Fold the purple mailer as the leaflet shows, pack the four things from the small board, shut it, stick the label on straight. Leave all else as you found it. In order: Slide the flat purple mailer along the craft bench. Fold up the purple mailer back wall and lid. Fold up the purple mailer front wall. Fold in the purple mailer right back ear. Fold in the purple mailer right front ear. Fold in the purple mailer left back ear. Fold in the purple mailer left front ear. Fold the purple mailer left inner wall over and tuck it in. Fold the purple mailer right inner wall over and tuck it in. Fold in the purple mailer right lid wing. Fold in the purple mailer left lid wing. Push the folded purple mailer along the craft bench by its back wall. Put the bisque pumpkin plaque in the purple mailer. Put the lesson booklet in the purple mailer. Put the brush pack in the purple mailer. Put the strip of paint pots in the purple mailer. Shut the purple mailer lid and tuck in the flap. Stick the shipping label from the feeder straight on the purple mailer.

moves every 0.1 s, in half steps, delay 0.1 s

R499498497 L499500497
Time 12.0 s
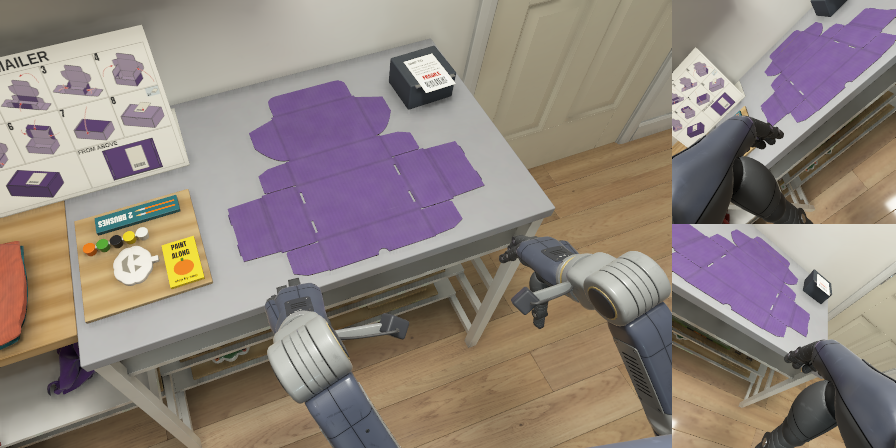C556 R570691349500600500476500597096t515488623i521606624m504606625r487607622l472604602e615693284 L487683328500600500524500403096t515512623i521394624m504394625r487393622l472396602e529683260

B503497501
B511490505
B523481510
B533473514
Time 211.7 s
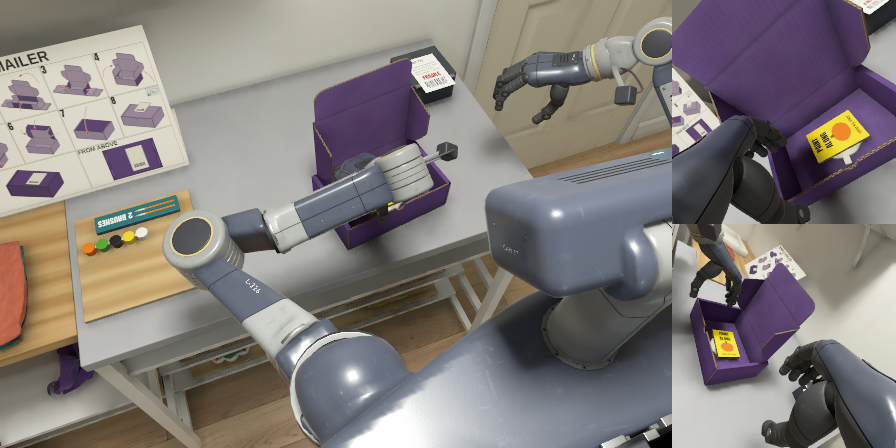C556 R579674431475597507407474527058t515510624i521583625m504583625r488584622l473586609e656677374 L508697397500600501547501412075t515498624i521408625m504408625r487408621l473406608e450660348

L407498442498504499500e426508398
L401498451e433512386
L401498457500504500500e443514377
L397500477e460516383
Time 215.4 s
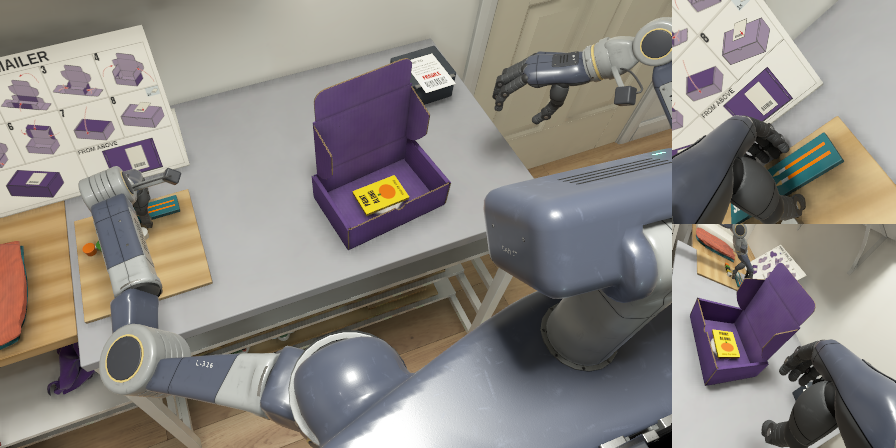C556 R579674430475597507407474527058t515510624i521583625m504583625r488584622l473586609e656677374 L397723412500600500535500406053t515487625i521419625m504418625r487418621l473416609e432675314

Li500505500m500505500r500505500
Lt500495500i500501500r500505500l500504500
Lm500505500r500505500l500504500
Lm500505500r500504500l500505500
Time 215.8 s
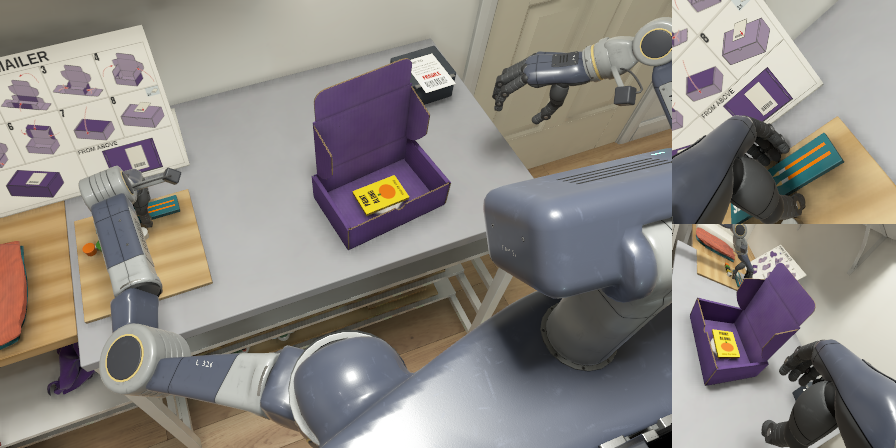C556 R579674431475597507407474528058t515510624i521583625m504583625r488584622l473586609e656677374 L397723412500600500535500406050t515486625i521420626m504423625r487423621l473420609e432675314

Lt500495500i500501500m500505500r500505500
Li500501500m500505500r500504500l500504500
Lt500495500m500505500r500504500l500505500
Lt500494500m500505500r500504500
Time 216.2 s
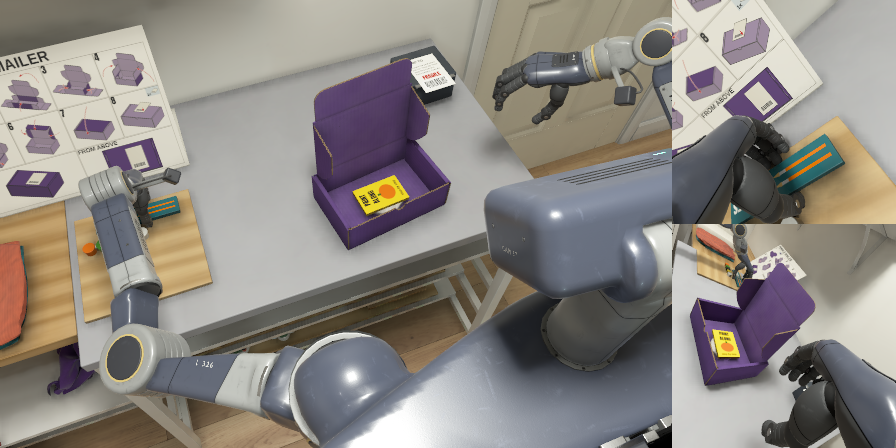C556 R579674430475597507407474527058t515510624i521583625m504583625r488584622l473586609e656677374 L397722411500600500535500406046t515486625i521419626m504429625r487429621l473426609e432675314

Li500501500m500505500r500504500l500505500
Lt500493500m500502500r500504500l500505500
Lt501494499i500502500r500499500l499500500
Lt501490498i500504499m500502499
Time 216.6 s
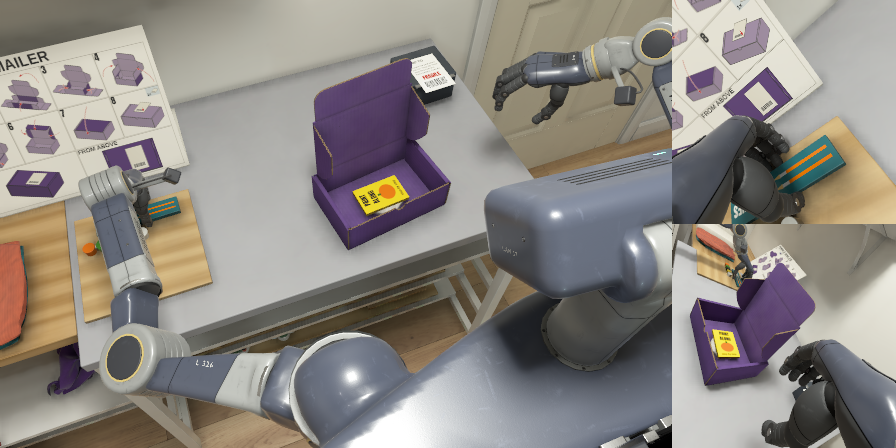C556 R579674430475597507407474527058t515510624i521583625m504583625r488584622l473586609e656677374 L397722411500600500535500406044t515485625i521420626m504432626r487433621l473431609e432675314

Lt501485497i500507499m500503498l500497500
L501500498m500504498
L501492498t500487498i500505500m500507499r500502500l500501500
L501476498i500503500m500509498l500502500
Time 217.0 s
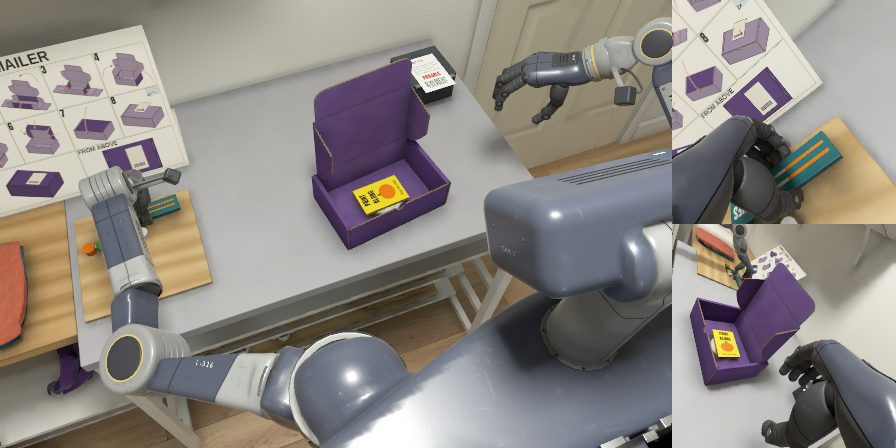C556 R579674430475597507407474528058t515510624i521583625m504583625r488584622l473586609e656677374 L397723411500600500535500406036t516480624i521426625m504430625r487431621l473429609e432675314

L503440497t499489498i500503500m501511497r500504500l500503500
L511412494t498489498m501512496r500502500e487456495
L541418484
L572444474500498500500
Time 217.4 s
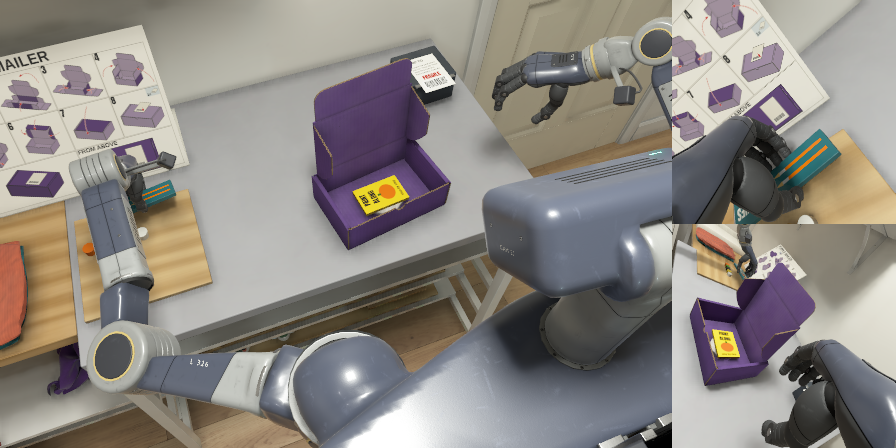C556 R579674431475597507407474528058t515510624i521583625m504583625r488584622l473586609e656677374 L398709411500600500535500406035t516479624i521428625m504431626r487433622l473432609e430670313

L591470469500496500500
L599484466500496500500e494502461
L602490465500496500500e495500468
L602490465e498500478
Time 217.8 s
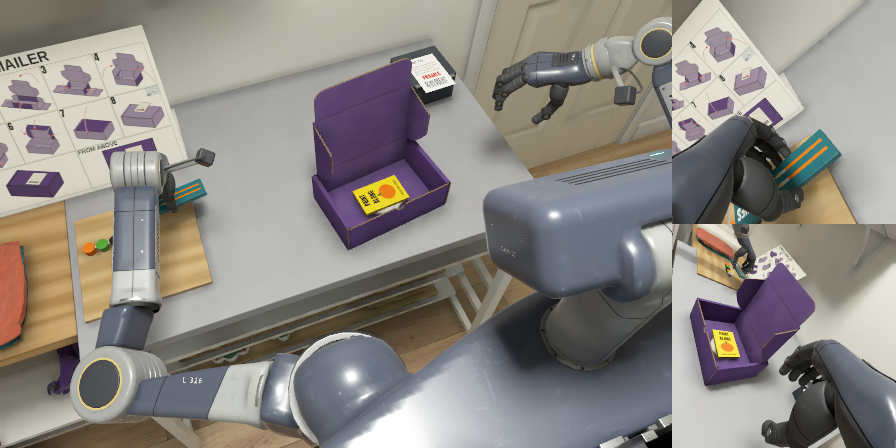C556 R579674431475597507407474527058t515510624i521583625m504583625r488584622l473586609e656677374 L419703404499600500537501407035t516480624i521428625m504431626r487433622l473432609e428669304

L601490466499498497500t497488498r500502500e499500487
L601490466499496497500e500500496
L602492465e499498502
L602490465500498500500
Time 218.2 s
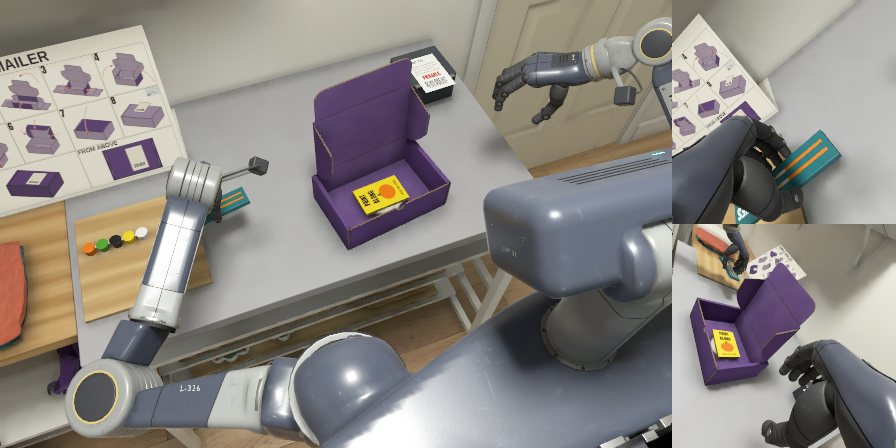C556 R579674431475597507407474527058t515510624i521583625m504583625r488584622l473586609e656677374 L441701397500600500540500408035t515480624i521428625m504431626r487433622l473432609e427669299

L599488466500496500500
L601488466
L601490466498498499500e502486539
L600490468498496499500e505480553
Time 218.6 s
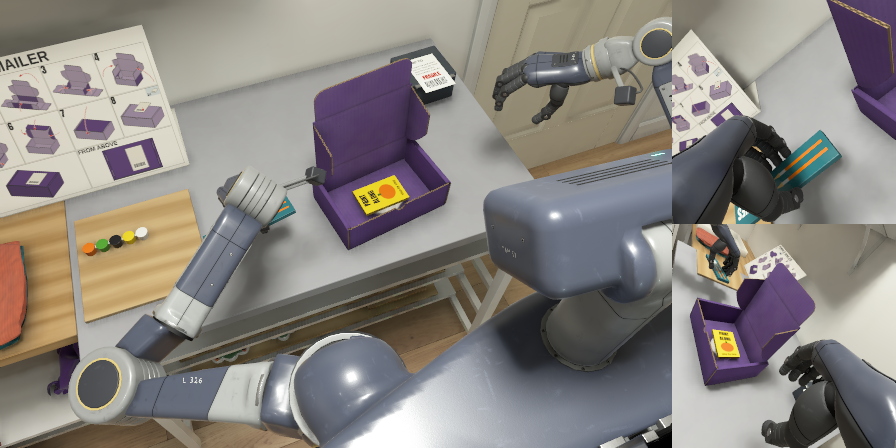C556 R579674431475597507407474527058t515510624i521583625m504583625r488584622l473586609e656677374 L460699390499600501541501409035t515480624i521428625m504431626r487433622l473432609e428668303

L603490473e513484572
L603492484500496500500e525486591
L601494505500496500500e538484607
L600498524t497488498r501502499e551484612
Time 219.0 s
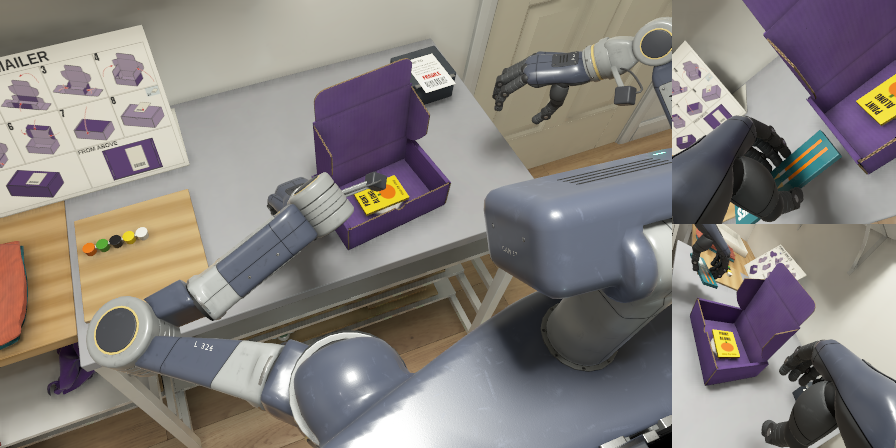C556 R579674431475597507407474527058t515510624i521583625m504583625r488584622l473586609e656677374 L485697385499600501544501410035t515480624i521428625m504431626r487433622l473432609e431664318

L599502539499498497500e566486612
L594502545499496497500e570470600
L589502552500496500500e571458588
L584502561e577474577
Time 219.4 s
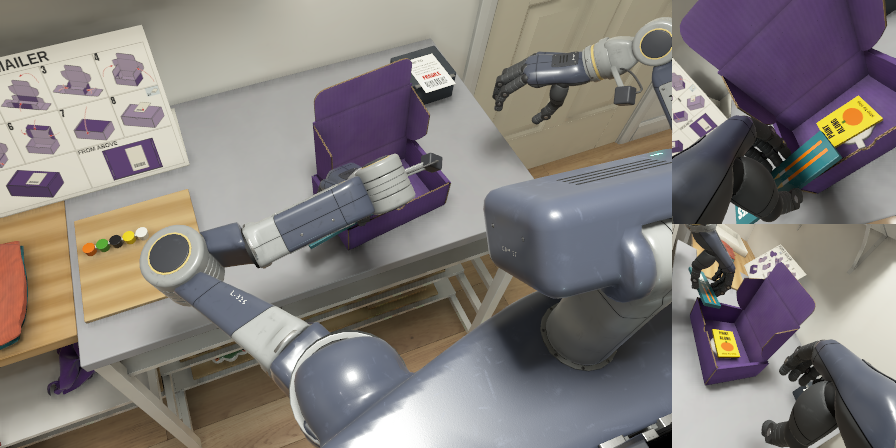C556 R579674431475597507407474528058t515510624i521583625m504583625r488584622l473586609e656677374 L506697395500600500547500412035t514480624i521429625m504431626r488434621l473432609e444660342

L570508574501498498500e572492563
L553512585
L533520590
L522534586
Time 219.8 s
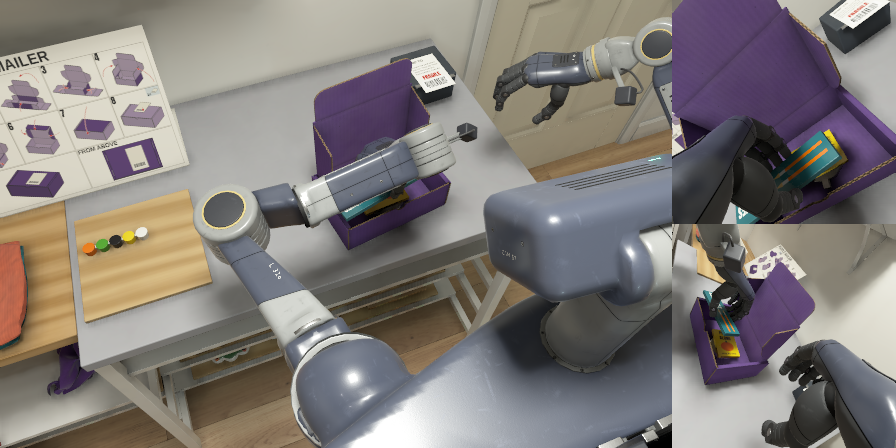C556 R579674431475597507407474528058t515510624i521583625m504583625r488584622l473586609e656677375 L520699409500600499548499412035t514480624i521429625m504431626r488434621l473432609e460656356

L511564556
L501584524t498487498m501511496r499500500
L498568506
L498538499
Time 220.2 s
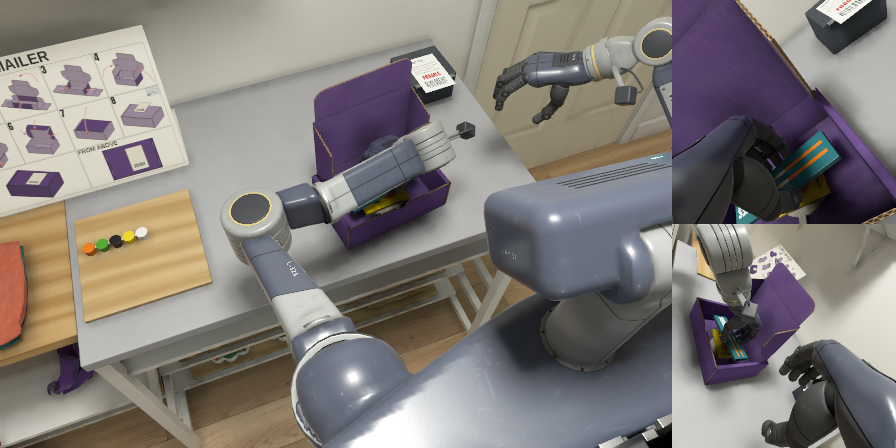C556 R579674431475597507407474528058t515510624i521583625m504583625r488584622l473586609e656677375 L523714423500600499548499412035t514480624i521429625m504431626r488433621l473432609e467663360

L497524497
L497520497
L499512497
hold
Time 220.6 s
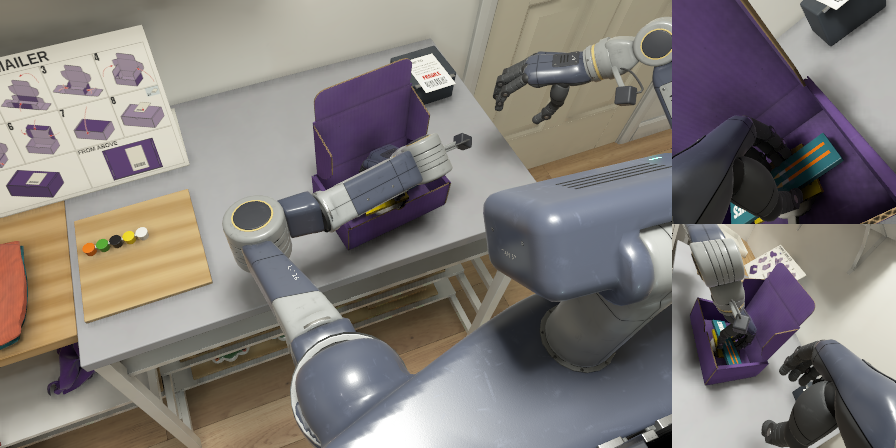C556 R579674431475597507407474528058t515510624i521583625m504583625r488584622l473586609e656677375 L523719423500600500548500412035t514481625i521429625m504432626r487433621l473432609e467667359

L497504497500500500500
hold
Lt499490499m500508498
Lt500497499m500503499
Lt500501500i500499500m500499500r500499500l500499500
Lt500502500i500497500m500498500r500498500l500497500
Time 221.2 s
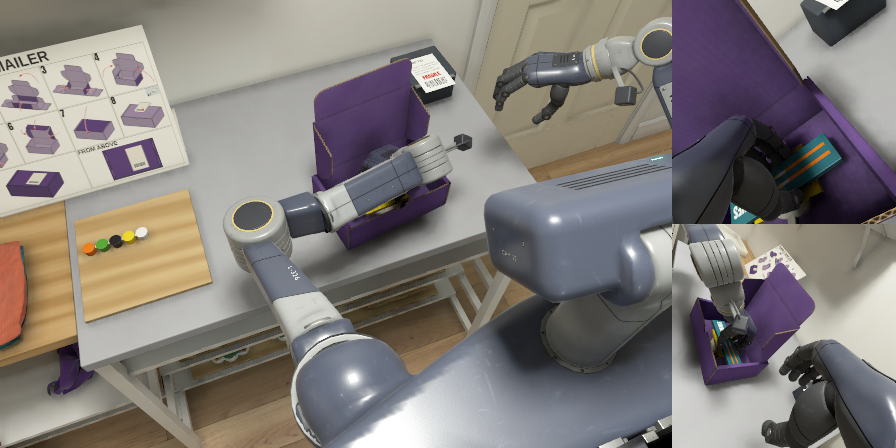C556 R579674431475597507407474528058t515510624i521583625m504583625r488584622l473586609e656677375 L523719423500600500548500412036t514481625i521429625m504432626r487433621l473432609e467667359

Lt499503500i500496500m500496500r500496500l500496500
L500504496t499504500i500495500m500495500r500495500l500495500
Lt500504500m500490500r500492500l500490500
Lm500490500r500493500l500492500
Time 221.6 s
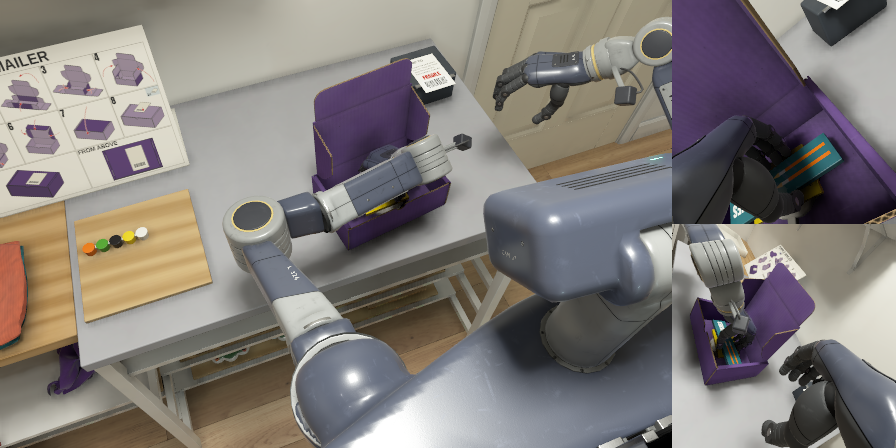C556 R579674431475597507407474528058t515510624i521583625m504583625r488584622l473586609e656677375 L523719423500600500548500412041t515483625i521425625m504429625r487429621l473428609e467668359

Lt501499500
Lm500493501
L499498497
L499488497t500498500
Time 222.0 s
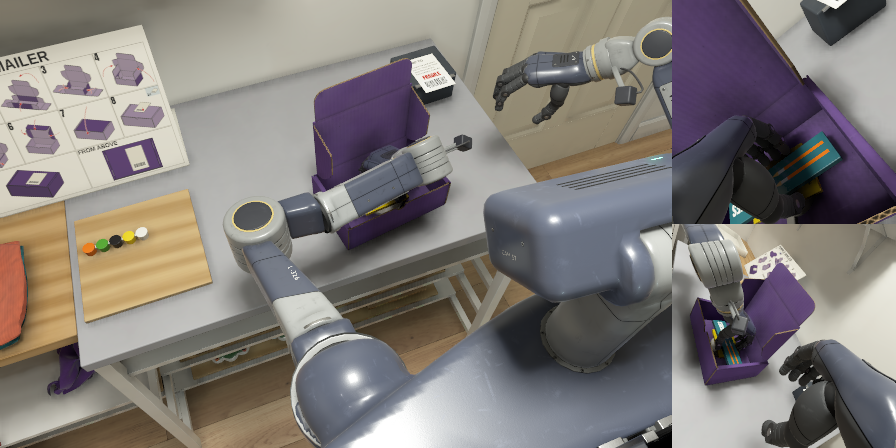C556 R579674431475597507407474528058t515510624i521583625m504583625r488584622l473586609e656677375 L523719423500600500548500412048t515485625i521423625m504421625r487422621l473420609e467668359

L497470497t500499500m500498501
L498436495m500503500
L496412488m500505500e493456502
L486420460e476462491
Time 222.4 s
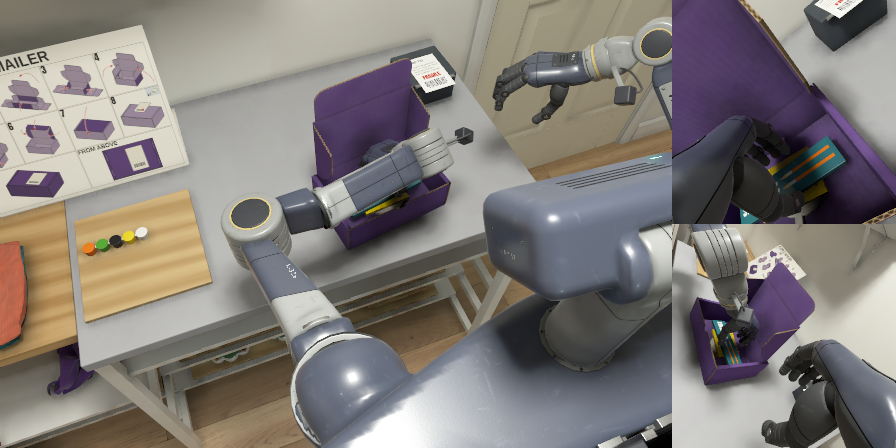C556 R579674431475597507407474528058t515510624i521583625m504583625r488584622l473586609e656677375 L523712422500600500548500412048t515484625i521423625m504418626r487422621l473420609e467665360

L473444432e459478478
L465466413e451486470
L456482408
L444490414
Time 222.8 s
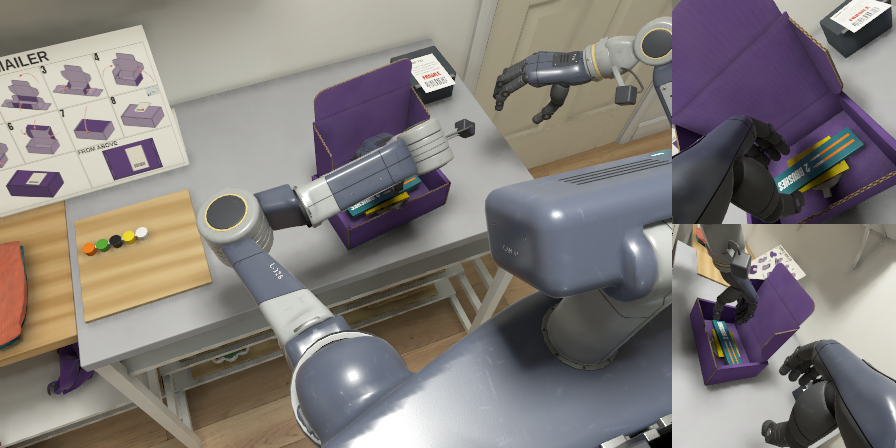C556 R579674431475597507407474528058t515510624i521583625m504583625r488584622l473586609e656677374 L518699410500600501548501412046t515484625i521423625m504422626r487422621l473420609e459658355

L434490423e428486437
L421494433498502499500e423472423
L414496441497504501500e423484410
L409498447e432504400
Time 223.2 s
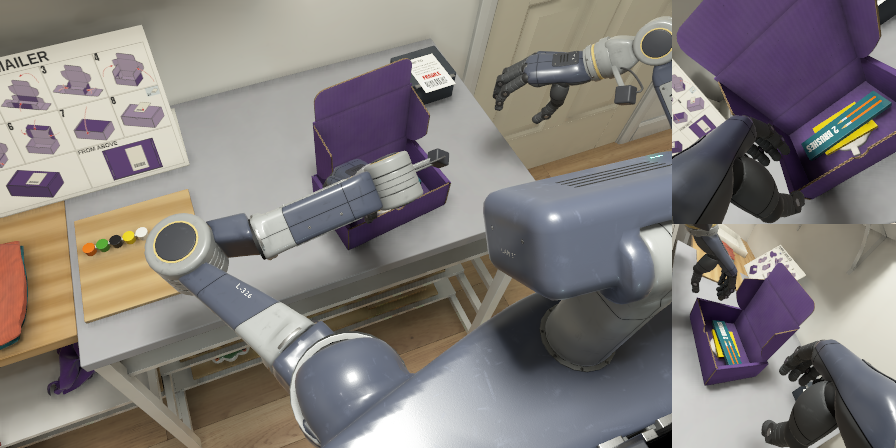C556 R579674431475597507407474527058t515510624i521583625m504583625r488584622l473586609e656677375 L504697394500600501547501412046t515484625i521423625m504422626r487422621l473420609e443656342

L407498453500502500500e437512387
L406500461500504500500e446518380
L404500471e460526383
L399502489500502500500e476536396
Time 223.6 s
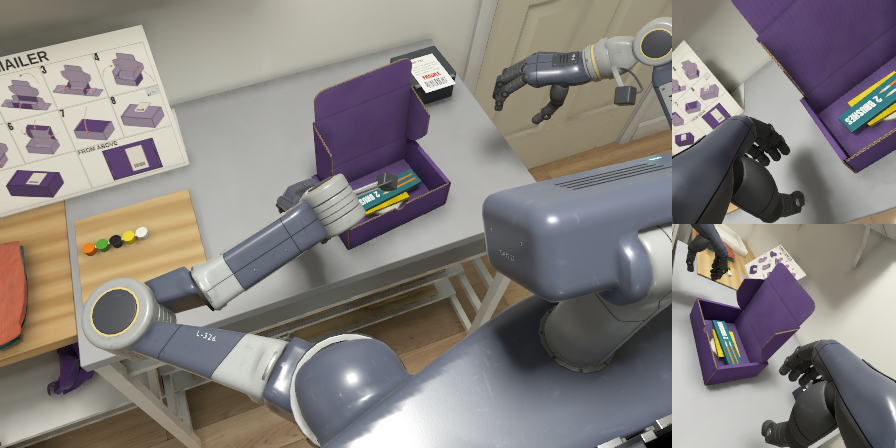C556 R579674431475597507407474527058t515510624i521583625m504583625r488584622l473586609e656677375 L484697384500600500545500411046t515484625i521423625m504422626r487422621l473420609e430658318

L399504501500502500500
L398506509500502500500
L397506511499502502500
L399506512499504502500e499508452
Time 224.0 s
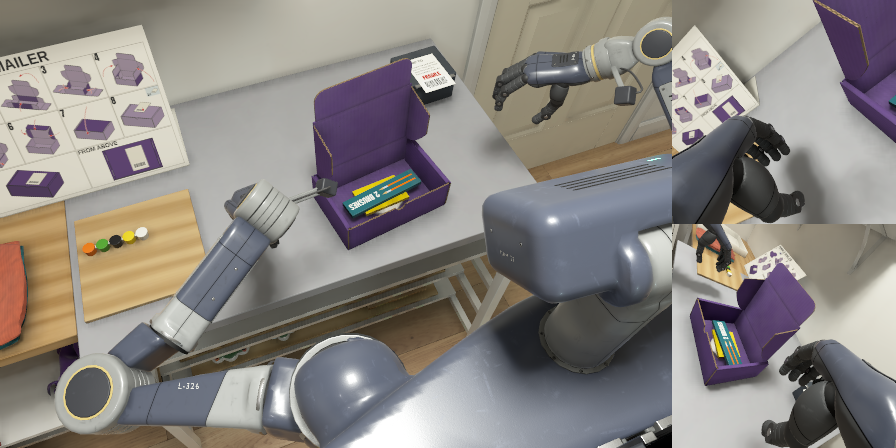C556 R579674431475597507407474528058t515510624i521583625m504583625r488584622l473586609e656677375 L462698383500600500543500410046t515484625i521423625m504422626r487422621l473420609e426665298

L399504510e501504464
L399504510502502501500e503510471
L399504512502502501500e503510482
L399506512502504501500e502506490
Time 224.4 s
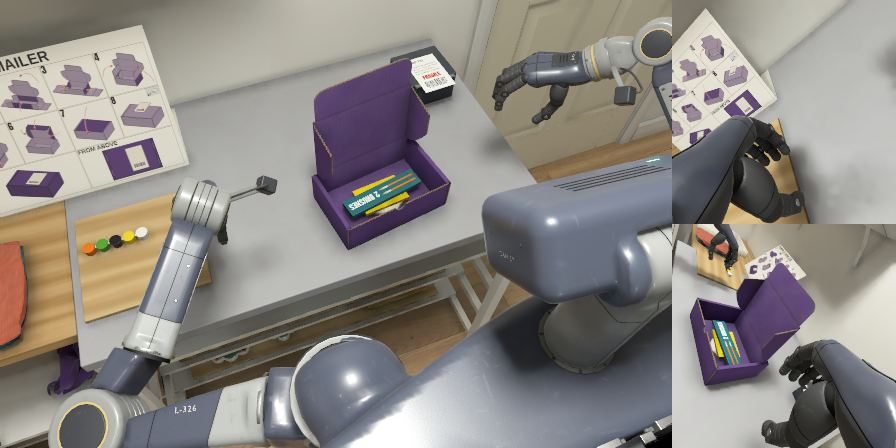C556 R579674431475597507407474527058t515510624i521583625m504583625r488584622l473586609e656677375 L439699386500600500541500409046t515484625i521423625m504422626r487422621l473420609e427667289

L399506512
L401506513500502500500
L401504513500504500500
L401504511
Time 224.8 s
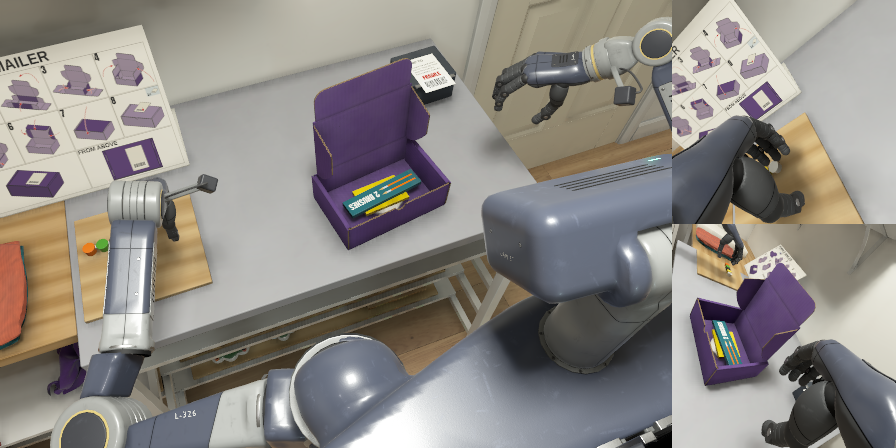C556 R579674430475597507407474528058t515510624i521583625m504583625r488584622l473586609e656677375 L417701389501600500539500408046t515484625i521423625m504422626r487422621l473420609e427668289

L401506511501502503500e498496532
L401506511501502503500e498490538
L408502511501502503500e500492543
L442502505e501496530
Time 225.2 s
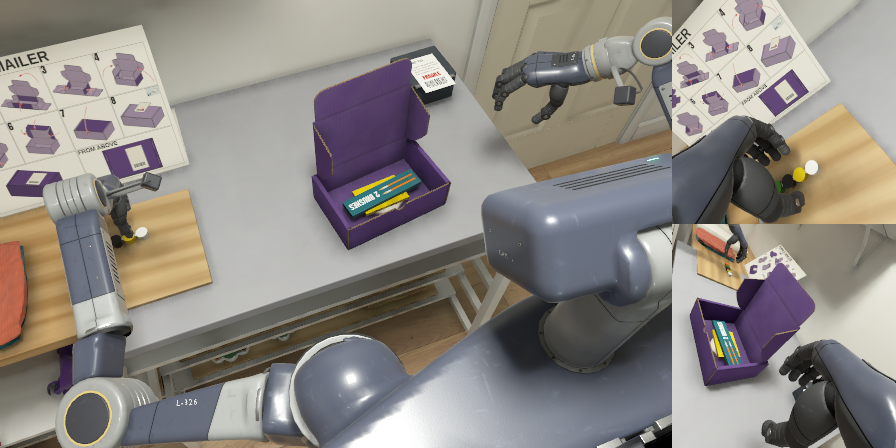C556 R579674431475597507407474527058t515510624i521583625m504583625r488584622l473586609e656677375 L395702392500600500537500407046t515484625i521423625m504422626r487422621l473420609e427668295

Le499496513
hold
hold
L501524498500504500500t500499500i500499501m500501500l500501500
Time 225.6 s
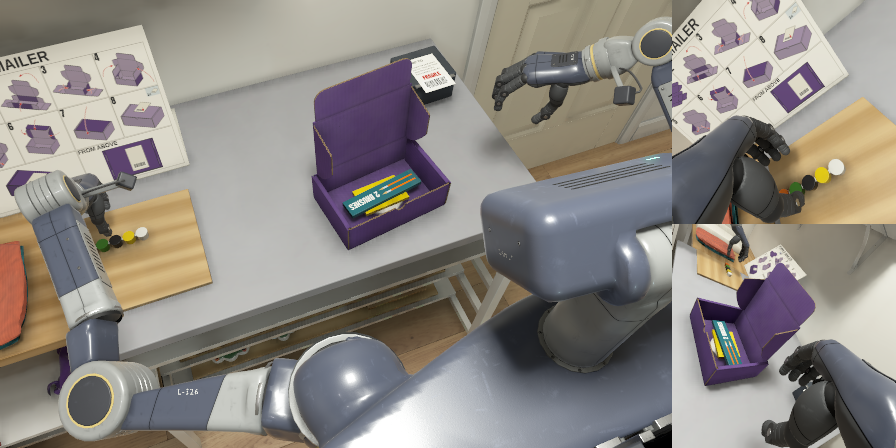C556 R579674431475597507407474527058t515510624i521583625m504583625r488584622l473586609e656677375 L387703393500600500536500407046t515484625i521423625m504422626r487422621l473420609e427667298

L498554499500506500500i500500501
L498564499500504500500
L500562500i500501500
L503558499500502500500
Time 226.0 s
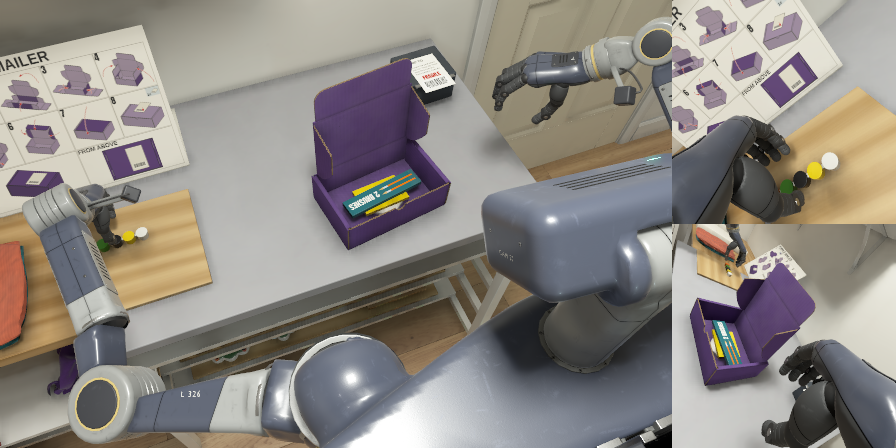C556 R579674431475597507407474528058t515510624i521583625m504583625r488584622l473586609e656677375 L387710393500600500534500406045t515483625i521422626m504423626r487422621l473421609e428672299

L503550499e506520502
L501530498
hold
hold
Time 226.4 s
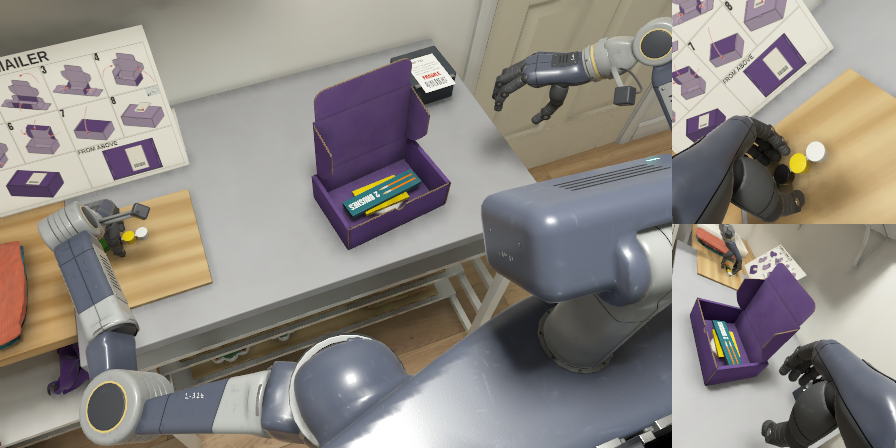C556 R579674430475597507407474527058t515510624i521583625m504583625r488584622l473586609e656677375 L387722393500600500533500406044t515483625i521424626m504424626r487422621l473421609e429677299

Lt500495500i500506500m500506500r500505500l500504500
hold
Lt500495500i500506500l500504500
Lt500495500i500506500m500506500r500504500l500504500
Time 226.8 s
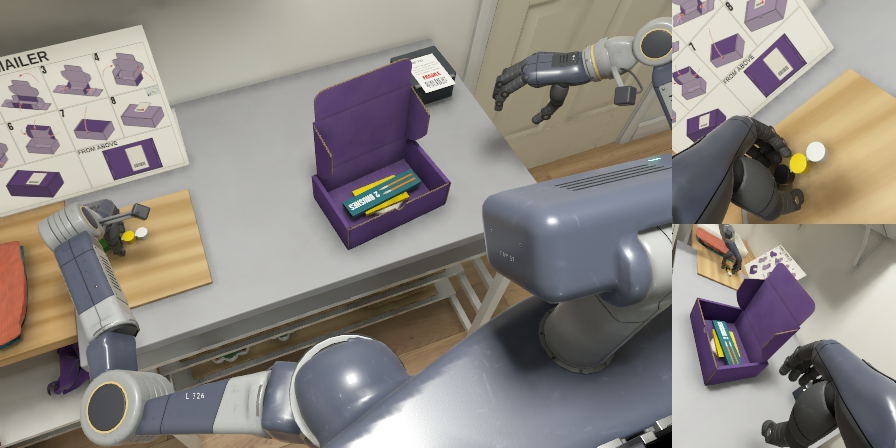C556 R579674431475597507407474527058t515510624i521583625m504583625r488584622l473586609e656677375 L387722393500600500533500406038t515481625i521427626m504428626r487426621l473424609e429677299

Lt500494500i500507500m500506500r500504500l500504500
Lt500494500i500508500m500506500r500504500l499504500
Lt500494500i500509499m500506500r500504500l499504500
Lt500494500i500510499m500506500r500504500l500505500
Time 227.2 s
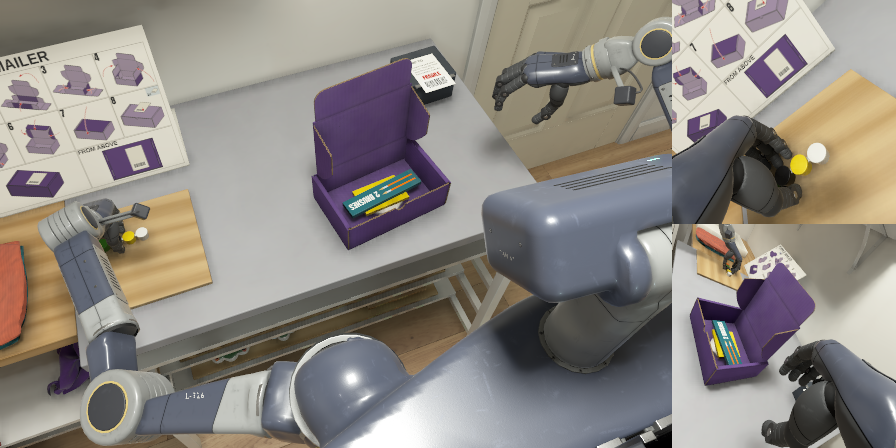C556 R579674431475597507407474528058t515510624i521583625m504583625r488584622l473586609e656677375 L387722394500600500533501406029t515476625i521429627m504434626r487430621l473429609e429677299

Lt500494500i500510499m500506500r500504500l500505500
Lt500494499i500507499m500504499r500504500l500505500
Lt500500499i500506499m500501499r500504500l500505500
Li500506500r500504500l500506500
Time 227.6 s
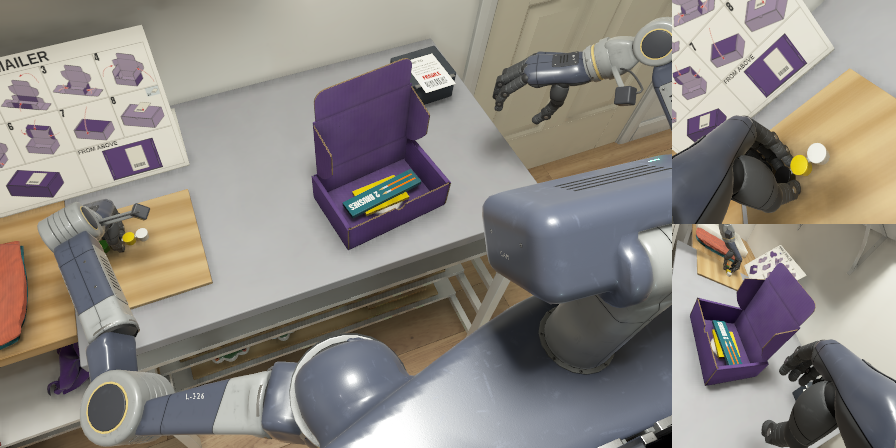C556 R579674430475597507407474527058t515510624i521583625m504583625r488584622l473586609e656677375 L387722393500600500533500406016t515471625i521441625m504438626r487436621l472435609e429677299

Lr500504500l500506500
Lt500494499i500500499m500502499r500508500l500506500
Lt500488498i499500499m500503499
Lt501483496i499503498m500504499r501501500
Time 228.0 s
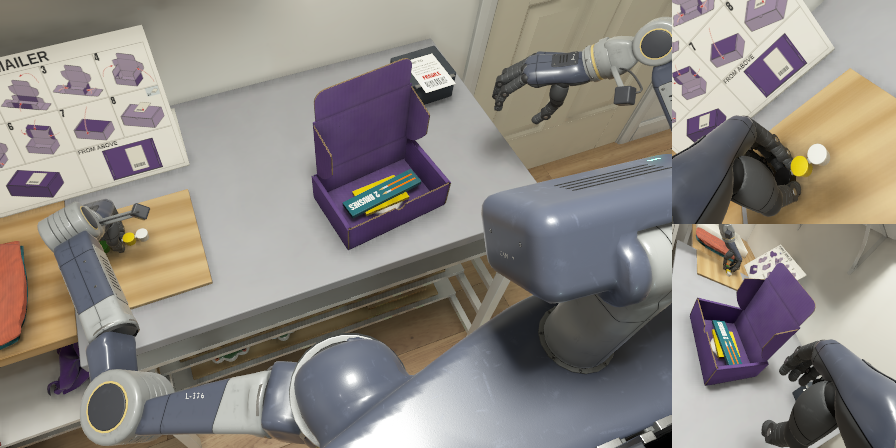C556 R579674431475597507407474527058t515510624i521583625m504583625r488584622l473586609e656677375 L387722393500600500533500406016t516473624i521444625m504439625r487441622l472443609e429677299

L501496498i500505498r501502499
L500488500i500507498m500505499l500501500
L503460499t499489497i500506498m500505498r500502499
L507422498t499491497i500505498
